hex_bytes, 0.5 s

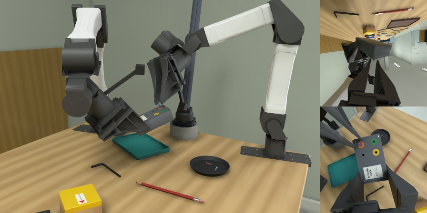R -42 246 713, 62 76 20, 34 -3 -94, 59. L 3 195 753, -45 31 -84, 80 -28 -53, 16. Camera 1178, 0 27 96, 100 -2 0

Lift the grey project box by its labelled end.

80080080080080080043C7477FF8377E87F37BDC9E
